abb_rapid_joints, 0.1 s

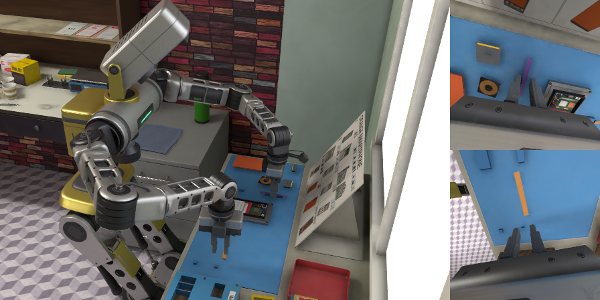R joints 102 54 -111 112 -88 76 -41, 408 -231 58, 0 1 -100, 99 12 0, 21. L joints 75 27 -81 83 77 -90 55, 498 114 24, 0 0 -100, 1 -100 0, 19. Torso joints 351. Base. Camera 658 -1200 994, -21 82 -53, 97 26 2
T_ROB_R: MoveAbsJ [101.6,54.4,-111.3,112.0,-87.8,76.4,-40.7], vmax, fine, tool0;
T_ROB_R: g_MoveTo 21.2;
T_ROB_L: MoveAbsJ [75.4,26.7,-81.3,82.5,77.1,-90.5,55.3], vmax, fine, tool0;
T_ROB_L: g_MoveTo 18.6;
Set_torso [351.1];
Set_base [0.0,0.0,0.0];

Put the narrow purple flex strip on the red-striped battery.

T_ROB_R: MoveAbsJ [101.3,55.9,-111.5,111.6,-88.2,76.5,-42.6], vmax, fine, tool0;
T_ROB_L: MoveAbsJ [75.2,26.7,-81.3,82.4,76.9,-90.2,55.2], vmax, fine, tool0;
Set_base [-0.1,0.0,0.0];
